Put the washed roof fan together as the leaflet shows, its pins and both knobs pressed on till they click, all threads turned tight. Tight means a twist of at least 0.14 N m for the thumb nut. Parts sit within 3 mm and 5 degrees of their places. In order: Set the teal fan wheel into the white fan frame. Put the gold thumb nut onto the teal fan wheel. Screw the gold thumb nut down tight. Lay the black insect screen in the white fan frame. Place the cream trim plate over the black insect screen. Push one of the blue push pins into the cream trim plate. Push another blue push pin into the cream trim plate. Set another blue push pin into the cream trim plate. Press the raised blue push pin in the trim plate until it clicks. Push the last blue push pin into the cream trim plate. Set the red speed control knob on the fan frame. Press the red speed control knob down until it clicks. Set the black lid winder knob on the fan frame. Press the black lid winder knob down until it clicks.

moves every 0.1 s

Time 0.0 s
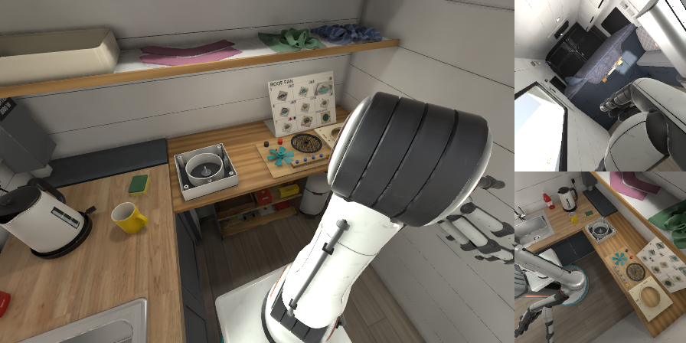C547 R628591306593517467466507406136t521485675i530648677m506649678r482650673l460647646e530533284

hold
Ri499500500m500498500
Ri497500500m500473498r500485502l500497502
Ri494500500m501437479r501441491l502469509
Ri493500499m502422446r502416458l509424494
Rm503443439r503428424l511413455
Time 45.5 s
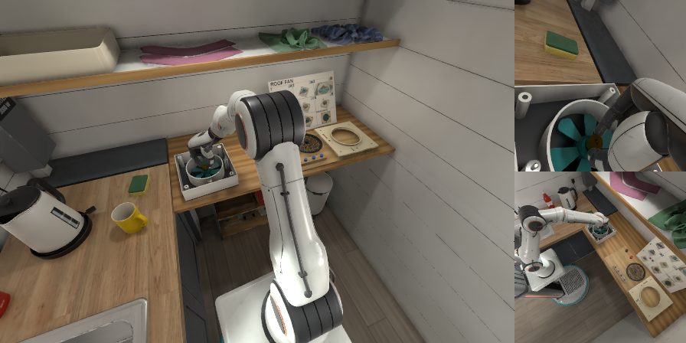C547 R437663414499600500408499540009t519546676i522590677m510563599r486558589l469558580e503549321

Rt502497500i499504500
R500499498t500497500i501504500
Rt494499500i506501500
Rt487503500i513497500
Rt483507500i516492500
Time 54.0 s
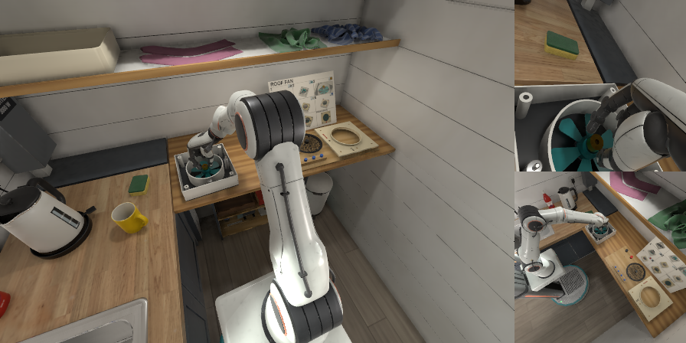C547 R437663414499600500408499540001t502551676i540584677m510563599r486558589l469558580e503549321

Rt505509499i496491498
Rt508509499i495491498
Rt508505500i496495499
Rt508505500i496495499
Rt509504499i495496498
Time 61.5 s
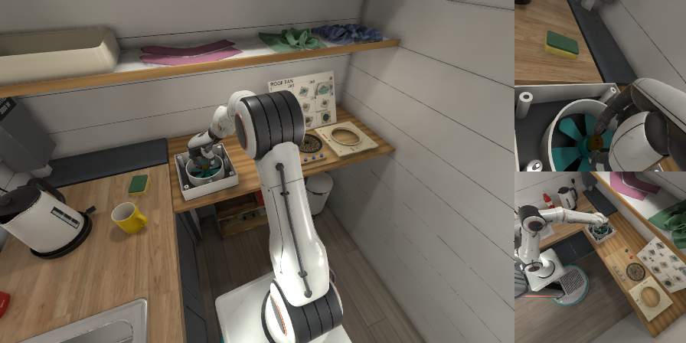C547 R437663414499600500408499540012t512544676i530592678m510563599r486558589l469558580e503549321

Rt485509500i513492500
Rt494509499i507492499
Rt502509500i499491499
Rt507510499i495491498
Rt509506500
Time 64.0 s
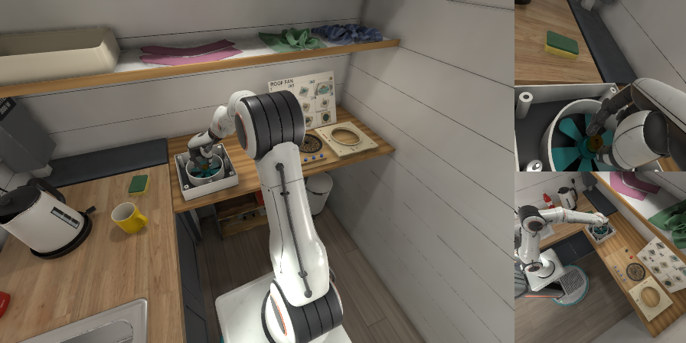C547 R437663414499600500408499540000t504554676i537582678m510563599r486558589l469558580e503549321

Rt509505499i496495498
Rt510504499i495496498
Rt511504499i494496498
Rt512504498i493496497
Rt513505498i492495497
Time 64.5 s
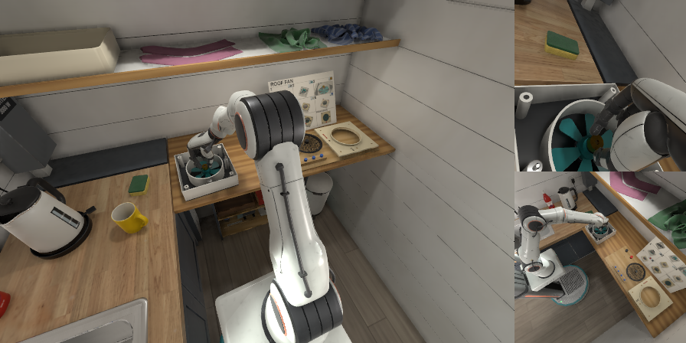C547 R437663414499600500408499540005t509549676i530587678m510563599r486558589l469558580e503549321

Rt513506498i493494498
R501499500t512508498i494493498
Rt510509498
Rt504499499i497501499
Rt502497499i499504499
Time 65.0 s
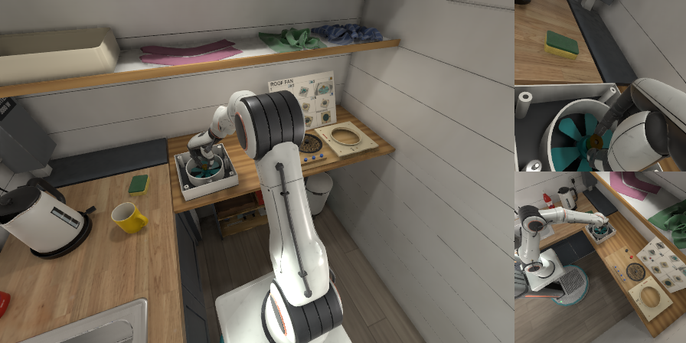C547 R437663414499600500408499540011t520545676i522590678m510563599r486558589l469558580e503549322

Rt500497499i501504499
Rt494499500i506502500
Rt487503500i513498500
Rt484508500i516493500
Rt487510500i512491500
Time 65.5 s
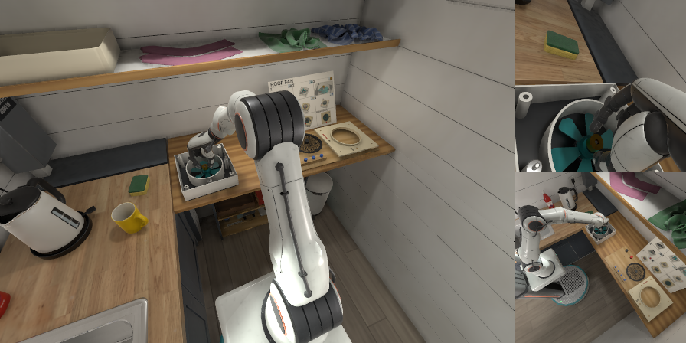C547 R437663414499600500408499540007t505548676i537589677m510563599r486558589l469558580e503549322

Rt495509500i504491500
Rt503509500i498491499
Rt508509499i495491498
Rt509506500
Rt508505499i495495498
Rt509504499i495495498
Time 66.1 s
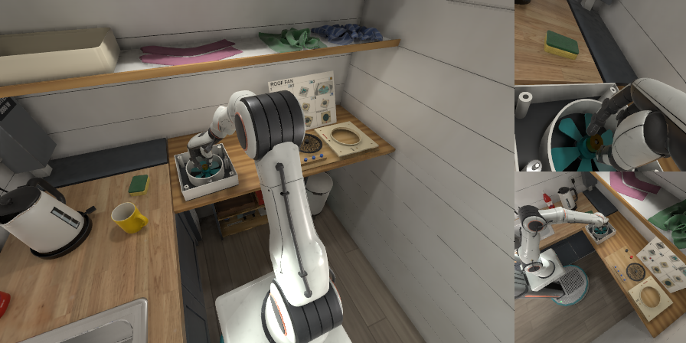C547 R437663414499600500408499540000t504554676i537583678m510563599r486558589l469558580e503549322

Rt510504499i494496498
Rt512504499i494496498
Rt513505498i493495497
Rt514506497i493494497
Rt512508497i493493497
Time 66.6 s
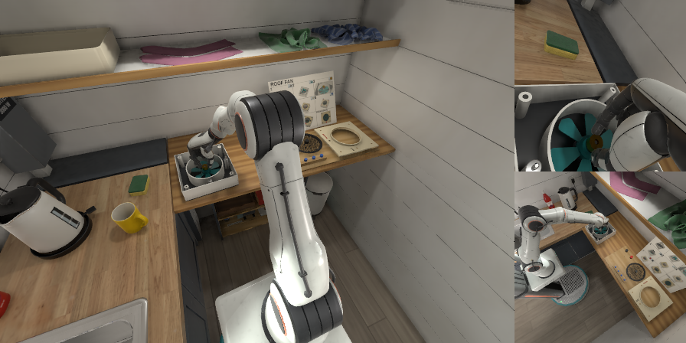C547 R437663414499600500408499540007t513547676i527588678m510563599r486558589l469558580e503549322

Rt510509498
Rt504500500i497500500
Rt502497500i499503500
Rt501496499i500504500
Rt497497499i504503499
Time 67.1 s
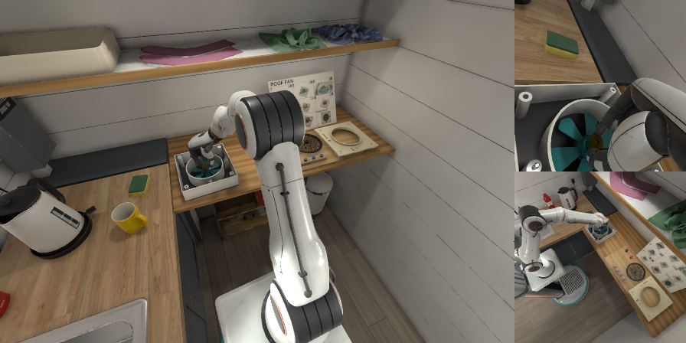C547 R437663414499600500408499540012t520544676i522592677m510563599r486558589l469558580e503549322

Rt489501500i510499500
Rt484506500i515495500
Rt484509500i514491500
Rt492509500i508492500
Rt500509500i500491499
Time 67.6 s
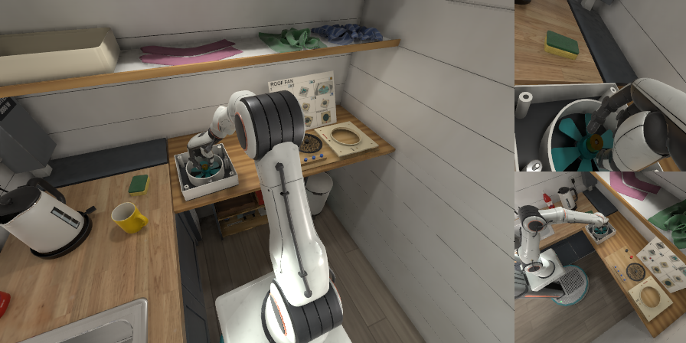C547 R437663414499600500408499540005t502549676i539586677m510563599r486558589l469558580e503549322

Rt507510499i495491498
Rt508509499i495491498
Rt508505500i496495499
Rt509504499i496496498
Rt510503499i495497498
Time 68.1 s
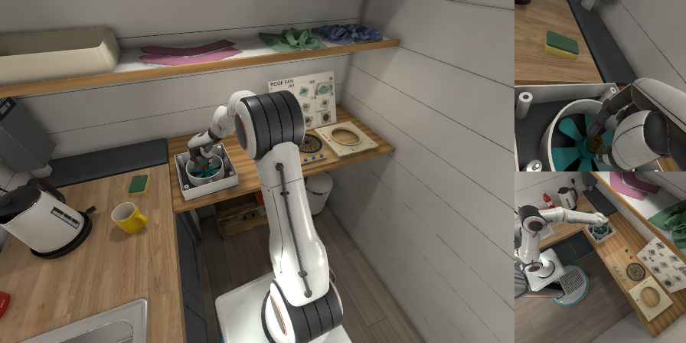C547 R437663414499600500408499540000t505553676i536582678m510563599r486558589l469558580e503549322

Rt511504498i494497497
Rt511504498i493496498
Rt512505498i493495498
Rt512507498i493494498
R501499499t511508498i495493498
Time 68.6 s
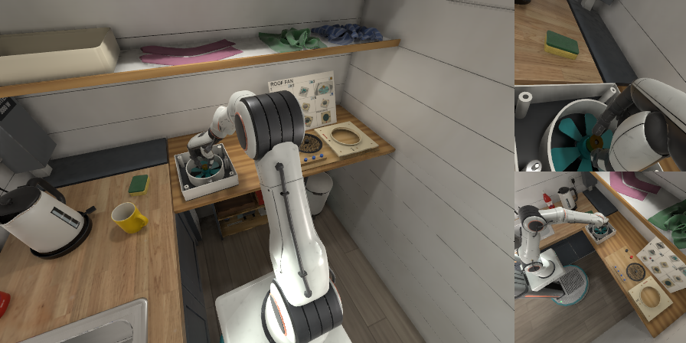C547 R437663414499600500408499540007t514547676i526588678m510563599r486558589l469558580e503549322

hold
Rt504499499i498502499
Rt502496499i499505499
Rt499496499i501504499
Rt493499500i508501500
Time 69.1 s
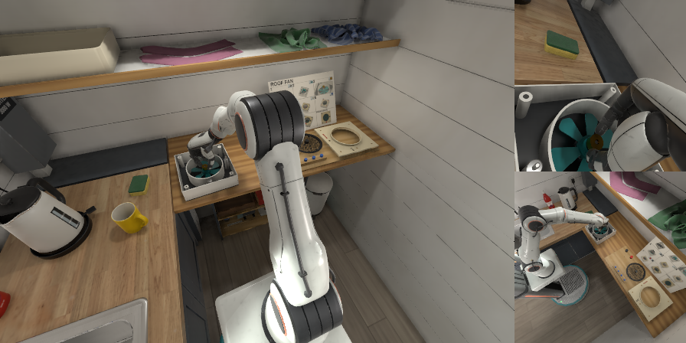C547 R437663414499600500408499540013t520543676i522592677m510563599r486558589l469558580e503549322

Rt486504500i514496500
Rt484509500i516492500
Rt488510500i510491500
Rt497509500i503492500
Rt505509499i497491499
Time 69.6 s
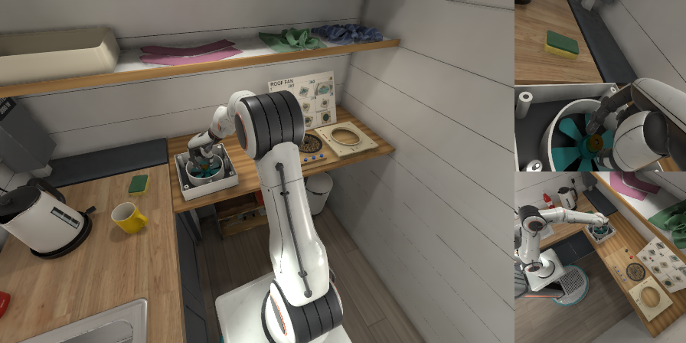C547 R437663414499600500408499540000t502552676i540583677m510563599r486558589l469558580e503549322

Rt508509499i495491498
Rt508505500i495494499
Ri495495498
Rt509504499i495496498
Rt511504499i495496498
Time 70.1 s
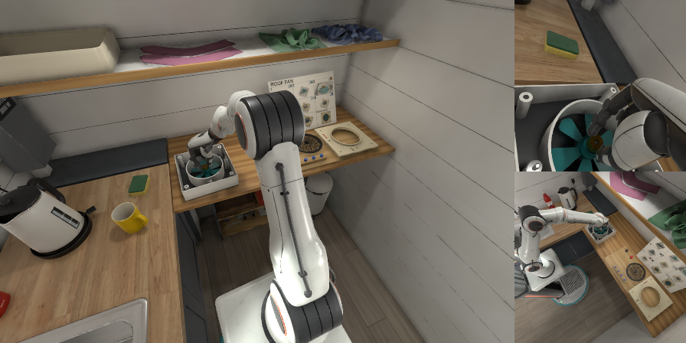C547 R437663414499600500408499540000t505553676i535583678m510563599r486558589l469558580e503549322

Rt513504498i494496497
Rt513505498i493496497
Rt513506497i492495497
Rt512508498i493493498
Rt511509498
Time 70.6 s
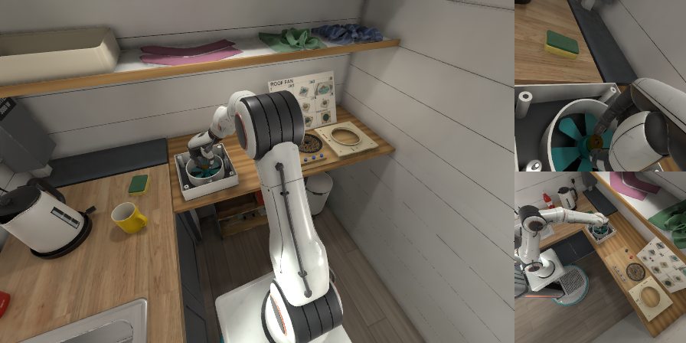C547 R437663414499600500408499540009t516546676i524589678m510563599r486558589l469558580e503549322

Rt505500500i498500500
Rt502497499i500503499
Rt500496499i501504499
Rt495498500i505502500
Rt488502500i511498500
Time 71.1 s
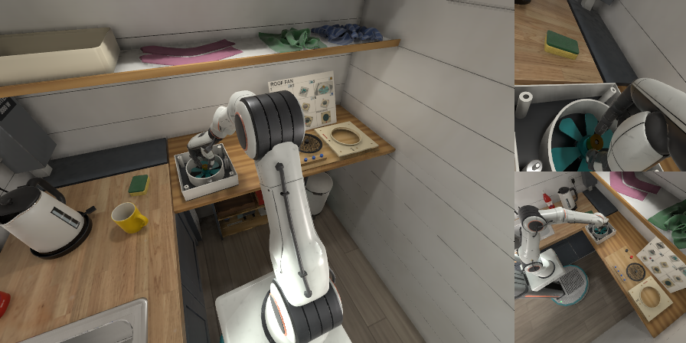C547 R437663414499600500408499540014t519543676i524593677m510563599r486558589l469558580e503549322

Rt483507500i515493500
Rt485509500i513491500
Rt493509500i506492500
Rt502510499i499492499
Rt508510499i495491498
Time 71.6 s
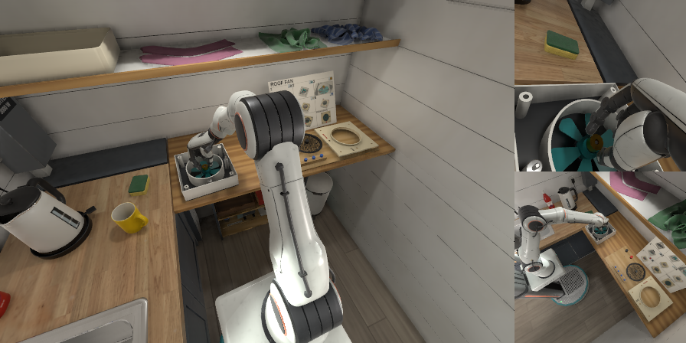C547 R437663414499600500408499540000t502553676i539582677m510563599r486558589l469558580e503549322

Rt509506500
Ri496495499
Rt509504499i496496498
Rt510504499i495496498
Rt511504498i494496497
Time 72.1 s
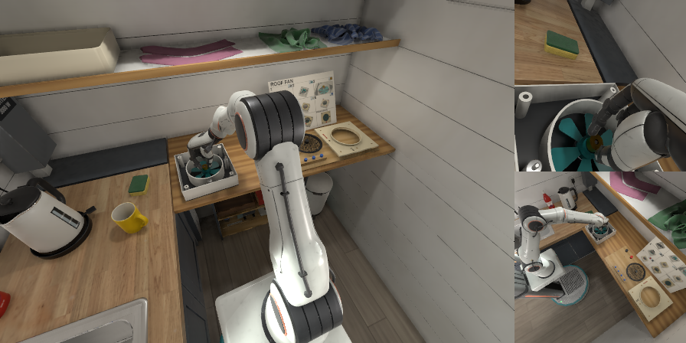C547 R437663414499600500408499540000t507552676i535584678m510563599r486558589l469558580e503549322

Rt512504498i493496498
Rt512505498i492495498
Rt512507498i493494498
Rt511508497i495493497
Rt506500499i497501499
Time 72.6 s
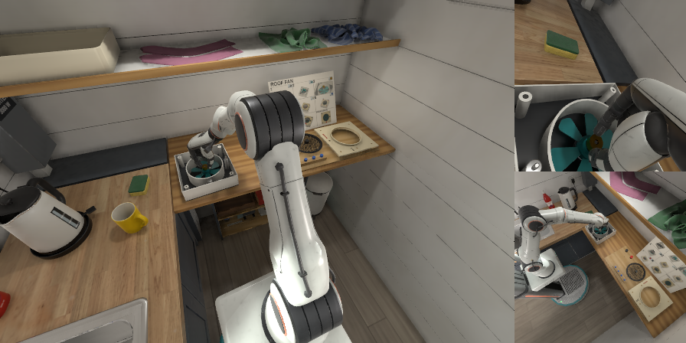C547 R437663414499600500408499540008t517546676i523589678m510563599r486558589l469558580e503549322

Rt503498499i498503499
Rt501496500i499505500
Rt498497500i503503500
Rt491500500i509500500
Rt485505500i515495500
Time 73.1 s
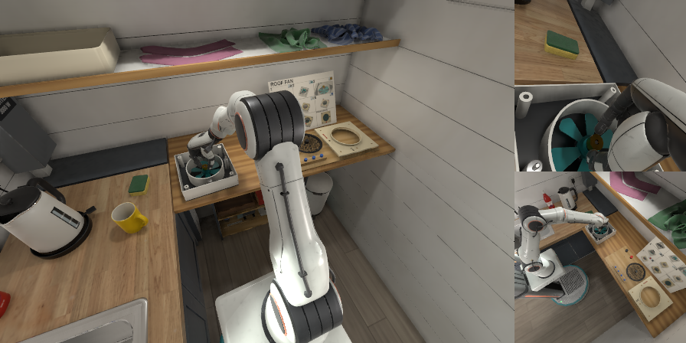C547 R437663414499600500408499540014t517543676i526593677m510563599r486558589l469558580e503549322

Rt484509500i515492500
R501500499t490509500i509492500
Rt499509499i501492499
Rt506510499i496491498
Rt508509499i495491498
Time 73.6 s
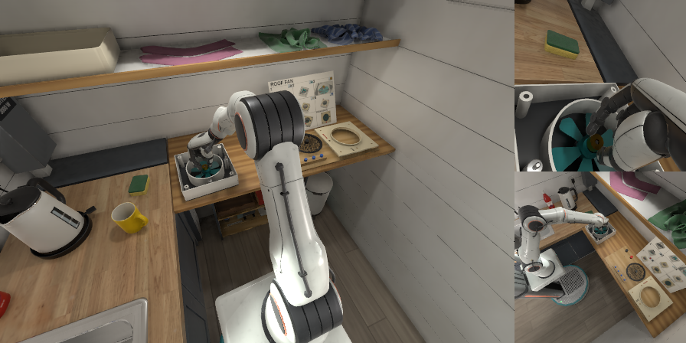C547 R437663414499600500408499540000t504554676i538582677m510563599r486558589l469558580e503549322

Rt508505500i496494499
Ri496495499
Rt509504499i495496498
Rt511504499i494497498
Rt512504498i493497497
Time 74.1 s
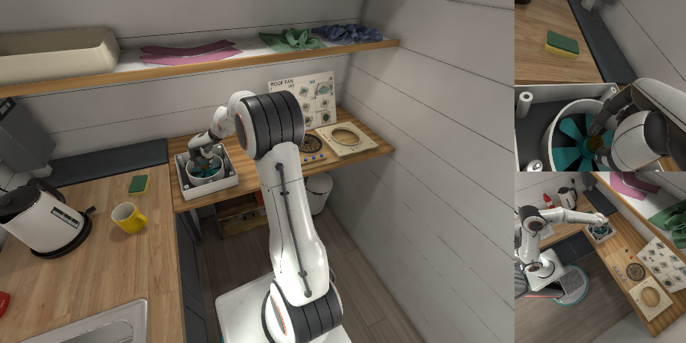C547 R437663414499600500408499540001t507551676i534584678m510563599r486558589l469558580e503549322

Rt513505498i493496498
Rt513506498i493494498
Rt512508498i494493498
Rt510509497
Rt504499499i497501499
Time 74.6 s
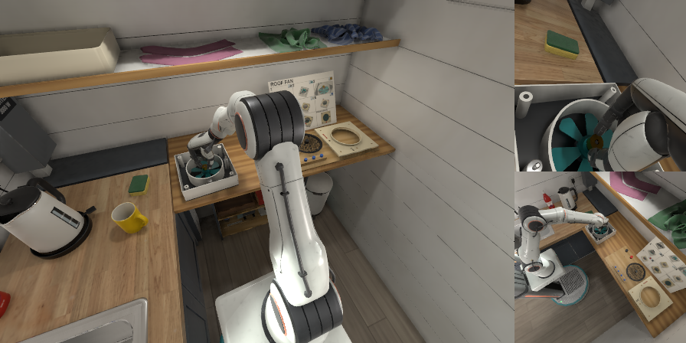C547 R437663414499600500408499540009t519546677i523589678m510563599r486558589l469558580e503549322

Rt502496499i499504499
Rt500496500i501504500
Rt493499500i506502500
Rt487503500i513497500
Rt483508500i515493500
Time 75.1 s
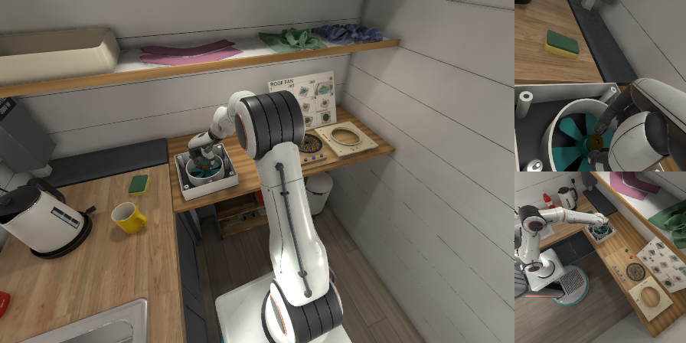C547 R437663414499600500408499540013t514543676i529592677m510563599r486558589l469558580e503549322

Rt488510500i512491500
Rt495509500i504492500
Rt503509499i498491498
Rt507509499i495491498
Rt508506499
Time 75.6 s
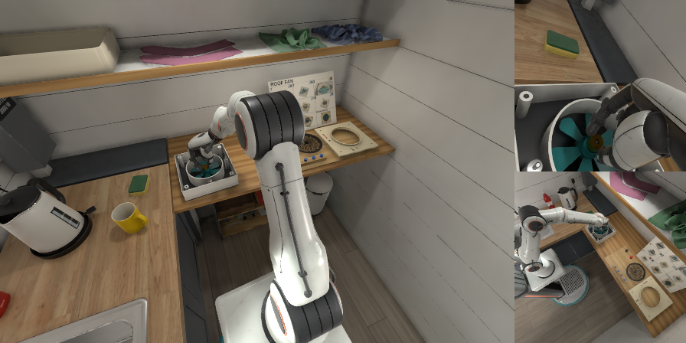C547 R437663414499600500408499540000t504554676i538582677m510563599r486558589l469558580e503549322

Rt508505500i496495499
Rt509504499i495495498
Rt510504499i494496498
Rt512504498i493496497
Rt513505498i493496497
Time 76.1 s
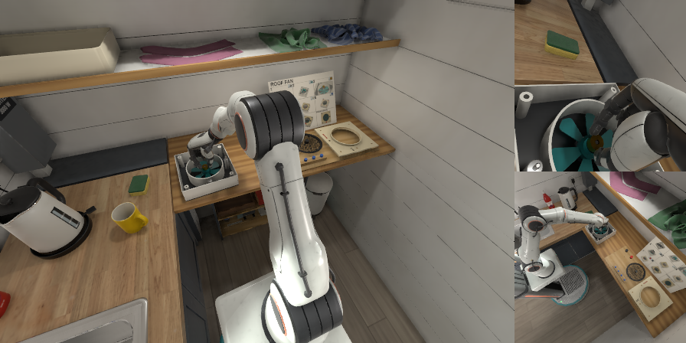C547 R437663414499600500408499540004t509549676i531586678m510563599r486558589l469558580e503549322

Rt513506498i493495497
Rt513508498i494493498
Ri496492498
Rt506500500i497500500
Rt503498499i499502499
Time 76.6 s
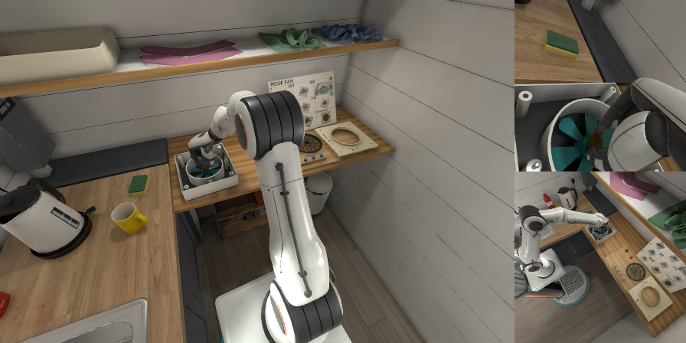C547 R437663414499600500408499540010t519545677i522591678m510563599r486558589l469558580e503549322

Rt501496499i499503499
Rt497498499i504502499
Rt489501500i510499500
Rt484506500i515495500
Rt484509500i514492500
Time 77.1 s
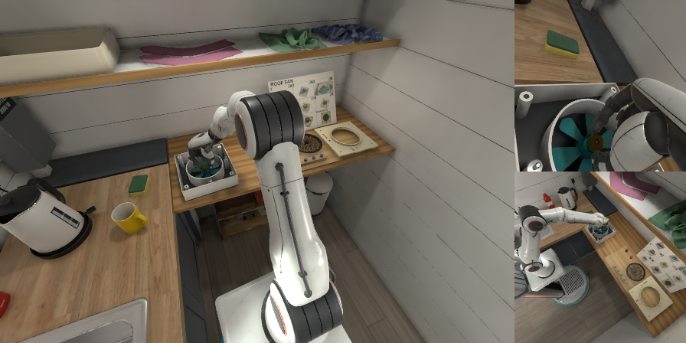C547 R437663414499600500408499540011t510544676i532591677m510563599r486558589l469558580e503549322

Rt492509500i508491500
Rt500509499i500491499
Rt507510499i496490498
Rt508509499i495492498
Rt509505500i496495499
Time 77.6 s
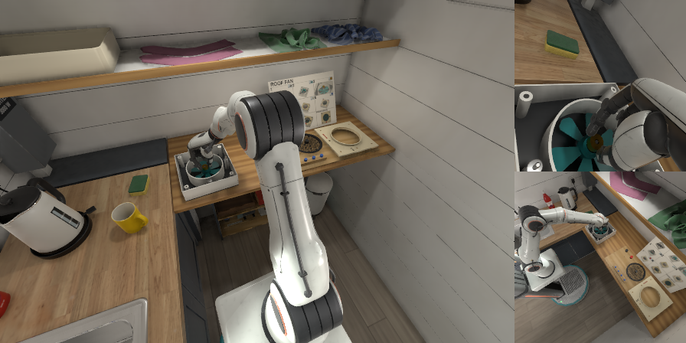C547 R437663414499600500408499540000t504554676i538581677m510563599r486558589l469558580e503549322

Ri495496498
Rt510504499i495496498
Rt511505498i494496497
Rt512505498i493496498
Rt512506498i493495498
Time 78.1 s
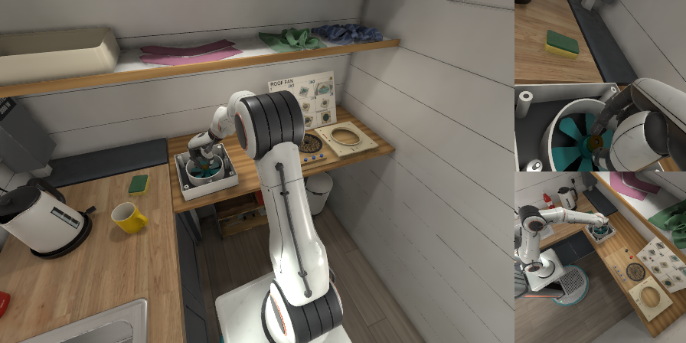C547 R437663414499600500408499540005t512549676i530587678m510563599r486558589l469558580e503549322

Rt511507498i493494498
Rt510508497i494493497
Rt510508497
Rt506498500i498503500
Rt505496500i499505500
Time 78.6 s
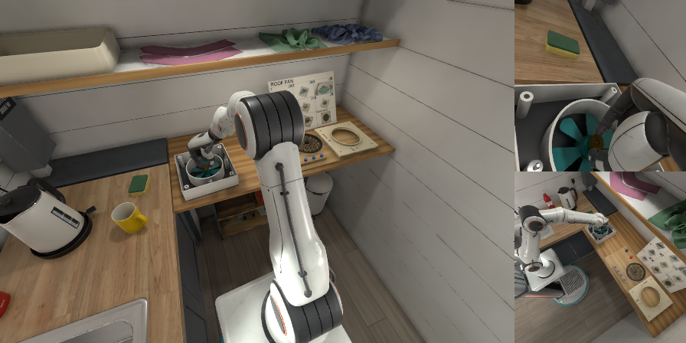C547 R437664414499600500408499540010t518545676i522590677m510563599r486558589l469558580e503549322

Rt501496500i501505500
Rt493499500i507501500
Rt486504500i514496500
Rt484508500i516492500
Rt489510500i511491500
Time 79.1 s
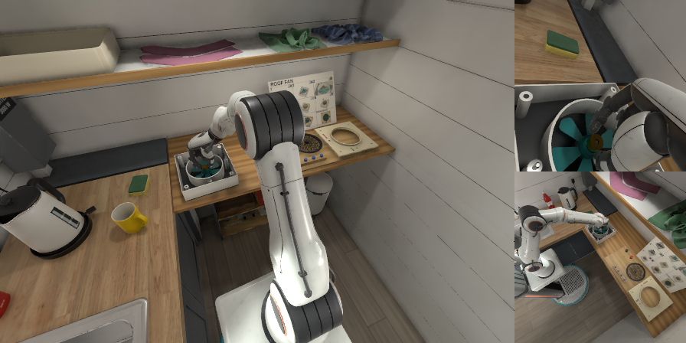C547 R437663414499600500408499540006t504548676i538588677m510563599r486558589l469558580e503549322

Rt497509499i503492499
Rt504510499i496491498
Rt507509499i494491498
Rt508505500i496494499
Rt508504500i496495499
Rt510504499i496496498
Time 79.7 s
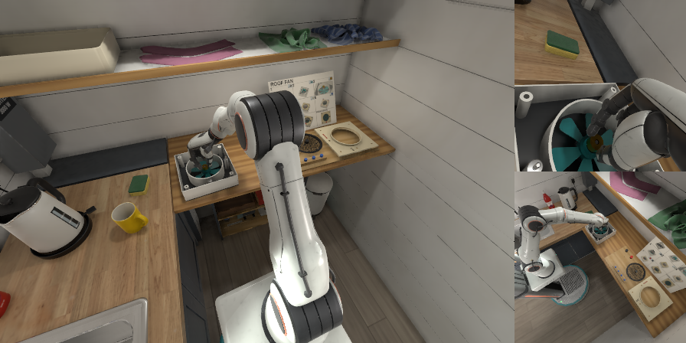C547 R437663414499600500408499540000t504554676i536582678m510563599r486558589l469558580e503549322

Rt511503499i494497498
Rt513503499i493497498
Rt515503499i492497498
Rt517504499i493496498
Rt517506499i494495498
